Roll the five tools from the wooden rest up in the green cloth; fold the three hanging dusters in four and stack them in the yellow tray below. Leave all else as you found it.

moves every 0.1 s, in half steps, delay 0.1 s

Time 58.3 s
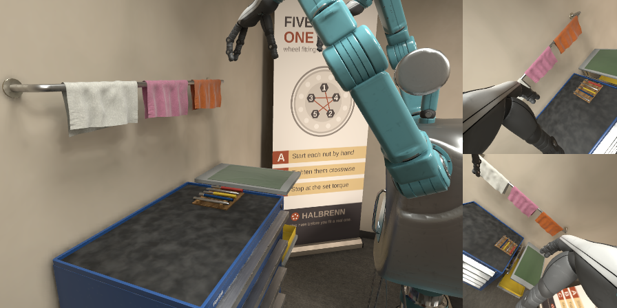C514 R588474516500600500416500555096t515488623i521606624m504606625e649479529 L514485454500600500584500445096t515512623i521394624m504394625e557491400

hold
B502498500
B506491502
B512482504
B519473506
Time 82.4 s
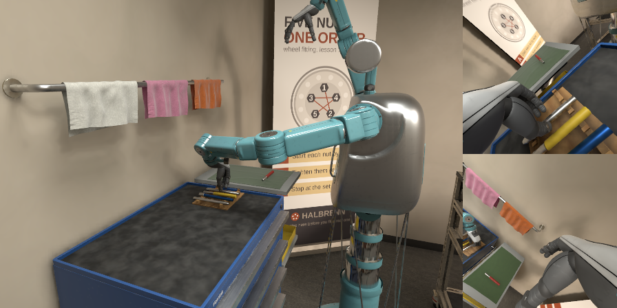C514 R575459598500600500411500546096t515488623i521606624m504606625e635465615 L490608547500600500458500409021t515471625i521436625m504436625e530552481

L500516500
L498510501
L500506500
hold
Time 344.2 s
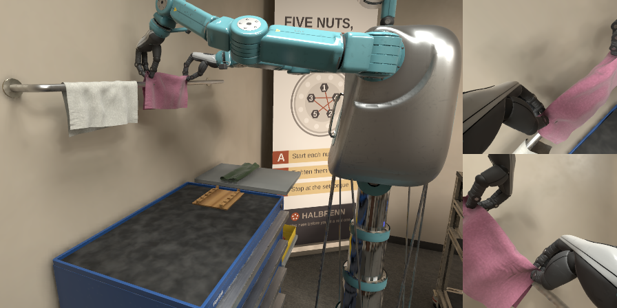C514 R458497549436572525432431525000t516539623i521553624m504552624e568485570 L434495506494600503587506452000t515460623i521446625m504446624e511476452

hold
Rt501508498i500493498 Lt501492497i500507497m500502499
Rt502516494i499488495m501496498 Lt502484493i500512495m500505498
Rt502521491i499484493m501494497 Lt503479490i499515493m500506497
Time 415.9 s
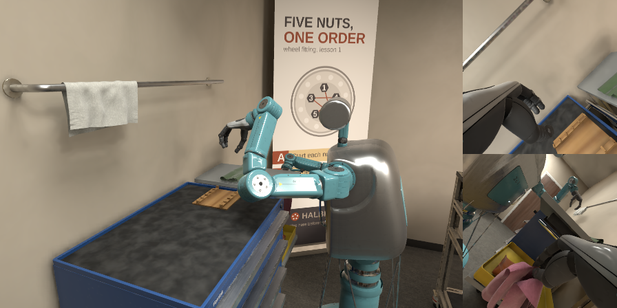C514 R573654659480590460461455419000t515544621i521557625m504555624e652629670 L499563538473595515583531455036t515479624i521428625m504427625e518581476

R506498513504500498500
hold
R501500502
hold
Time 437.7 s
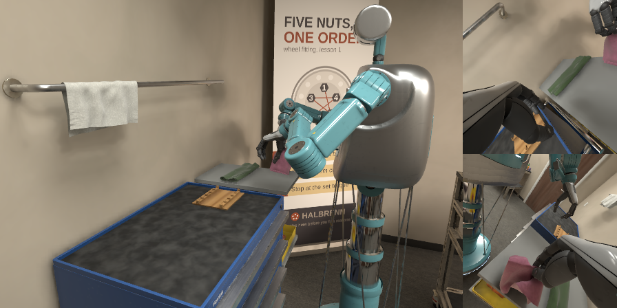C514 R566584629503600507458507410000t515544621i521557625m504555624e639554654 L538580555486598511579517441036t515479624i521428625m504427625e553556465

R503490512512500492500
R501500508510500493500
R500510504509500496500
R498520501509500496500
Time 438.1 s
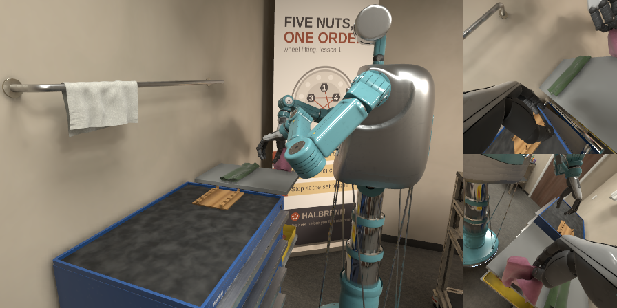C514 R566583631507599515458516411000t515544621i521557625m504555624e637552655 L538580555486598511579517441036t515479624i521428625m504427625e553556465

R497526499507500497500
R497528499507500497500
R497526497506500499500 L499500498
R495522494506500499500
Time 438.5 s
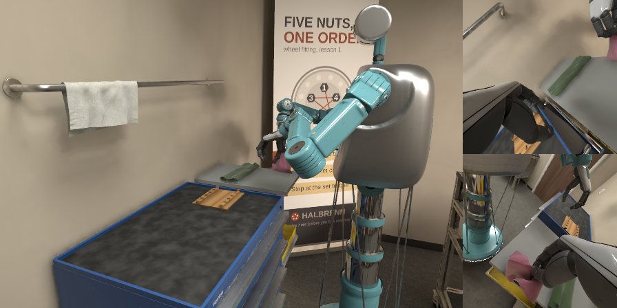C514 R566589631509598520459522412000t515544621i521557625m504555624e636553654 L538580555486598511579517441036t515479624i521428625m504427625e553556465

R494520487504500498500 L498500496
R493518484504500498500 L498500495
R491516480 L497500493
R490514478502500499500 L497500493
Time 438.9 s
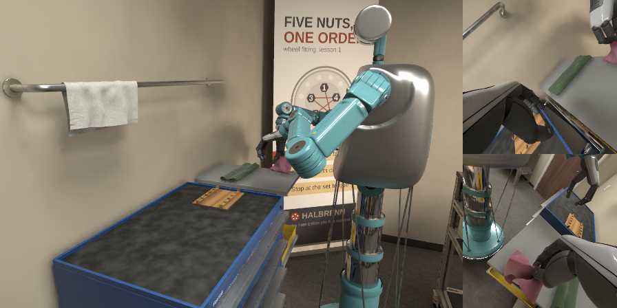C514 R564593628510597522459525412000t515544621i521557625m504555624e634555652 L538580554486598511579517441036t515479624i521428625m504427625e553555463

R490512478 L498500495
R487512477502500499500 L498500495
R487512477 L495500494
R489512476 L494500492
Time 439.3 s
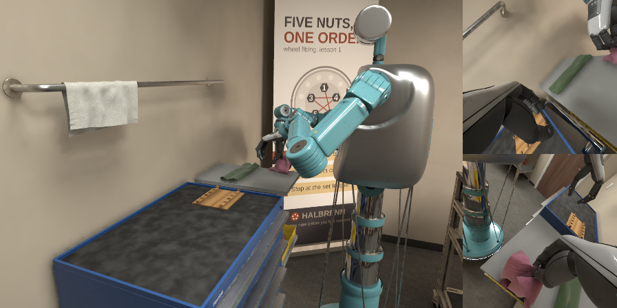C514 R562595623511597523459526412000t515545621i521557625m504555624e631556649 L537580552486598511579517441036t515479624i521428625m504427625e553554462

R490512478502500499500 L497500493
R492512477 L498500495
R489512476 L497500493
R489514476 L497500493
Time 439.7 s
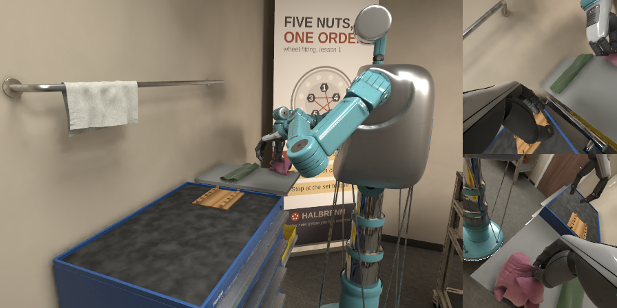C514 R560598619512596524459527413000t515545621i521557625m504555624e629557646 L536580551486598511579518441036t515479624i521428625m504427625e553553460

R489512476502500499500 L497500493
R489512476 L497500493
R489512476 L497500493
R489512476503500501500 L497500493
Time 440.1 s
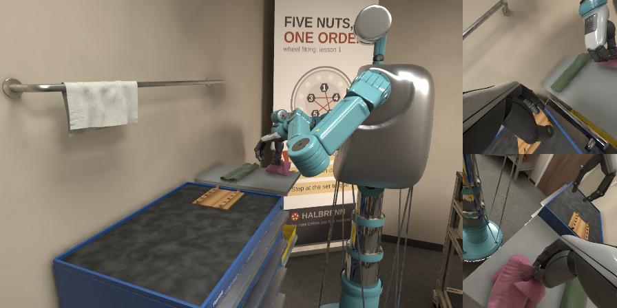C514 R558601614512596525459528413000t515545621i521557625m504555624e626558643 L536580549486598511579517441036t515479624i521428625m504427625e554552458

R490512478 L498500495
R490512478 L498500495
R489512476 L498500495
R489512476502500499500 L497500493
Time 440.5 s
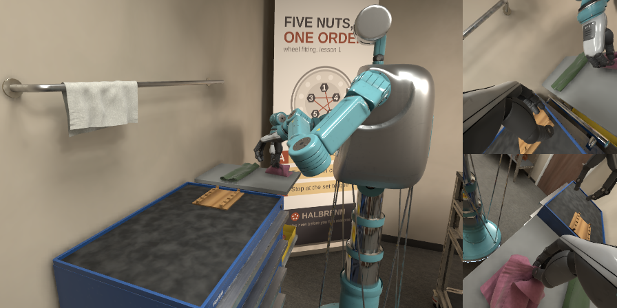C514 R555603609512596526459529413000t515545621i521557625m504555624e623559639 L535580548486598511579517441036t515479624i521428625m504427625e554551456

R489512476 L497500493
R489512476 L497500493
R490512478502500499500 L498500495
R490512478 L498500495
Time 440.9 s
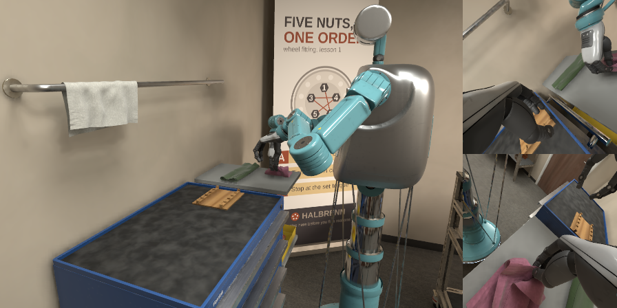C514 R553606604513595527460530414000t515545621i521557625m504555624e620560636 L534580547486598511579518441036t515479624i521428625m504427625e554550455

R489510476 L498500495
R489510476 L498500495
R490508478502500499500 L498500495
R491508480 L498500495
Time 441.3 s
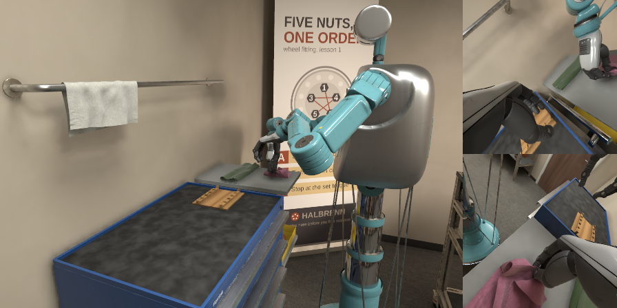C514 R551608599513595528460531414000t515545621i521557625m504555624e618560632 L534580546486598511579517441036t515479624i521428625m504427625e554549453

R491506480502500499500 L498500495
R491506480502500499500 L498500495
R490506478 L498500496
R491508480502500499500 L498500496
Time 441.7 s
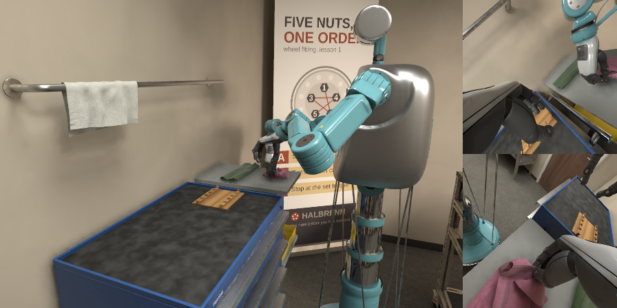C514 R549609595514595529460532414000t515545621i521557625m504555624e615560628 L533580545486598511579517441036t515479624i521428625m504427625e555549452

R491506480 L498500496
R491506484 L498500496
R492504488502500499500 L498500496
R496504491
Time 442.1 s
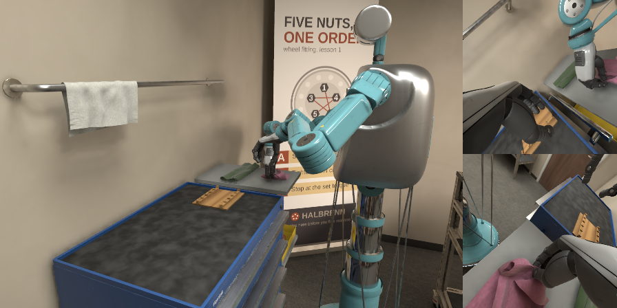C514 R547611591515594530460534415000t515545621i521557625m504555624e613560625 L533580544486598511579517441036t515479624i521428625m504427625e555548451

L499500498
R498500496
R499500498
hold
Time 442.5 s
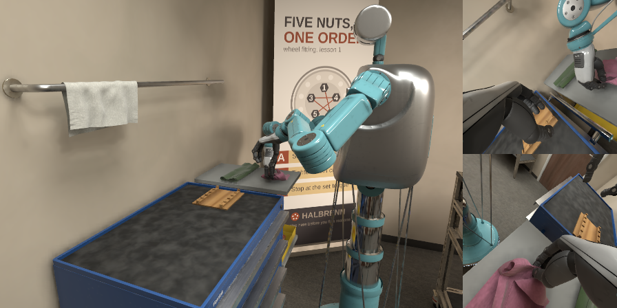C514 R547611591515594531460534415000t515545621i521557625m504555624e612559624 L533580543486598511579517441036t515479624i521428625m504427625e555548451

hold
Rt503516493i499486494m500496498
Rt501503499i500495498m500503500
Rt500487502i500506500m500510501
Rt500482503i501510501m500512502
Rt500480503i501511501m500510502
Rt500489502i500506501m500505501
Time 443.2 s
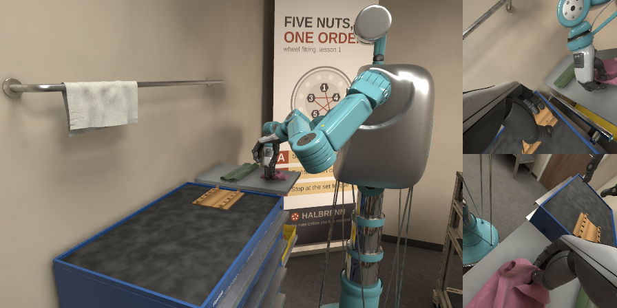C514 R547611591515594531460534415017t515532624i521564625m504564625e612560624 L533580543486598511579517441036t515479624i521428625m504427625e555548451

Rt500497500
hold
hold
R500498500
hold
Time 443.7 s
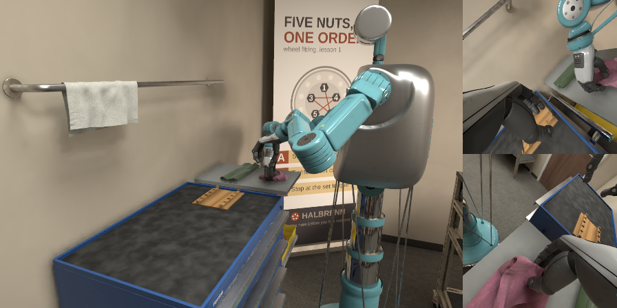C514 R547611591515594531460534415026t515526624i521568626m504568626e612559624 L533580544486598511579517441036t515479624i521428625m504427625e555548451

hold
R500498500
hold
R499498498
R498498496
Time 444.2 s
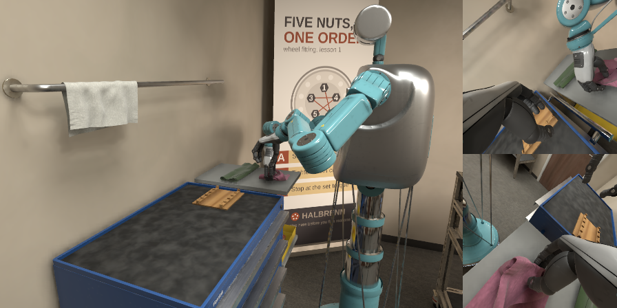C514 R547610591515594531460534415026t515526624i521568626m504568626e612559624 L533580544486598511579517441036t515479624i521428625m504427625e555548451

R498498495499500503500
R497496493
R496496491496500502500
R495494489495500502500
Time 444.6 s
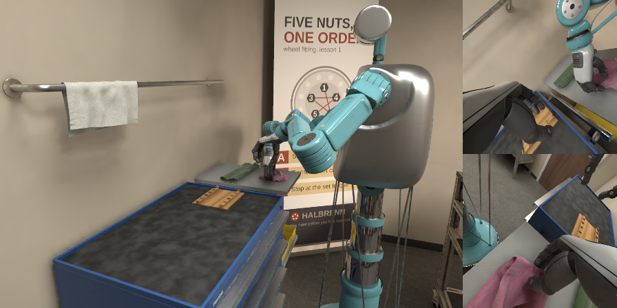C514 R546610589514594530460533415026t515526624i521568626m504568626e612559624 L533580544486598511579517441036t515479624i521428625m504427625e555548451

R495492489493500503500
R495488489493502503500
R498482495493506503500
R501476497492510506500
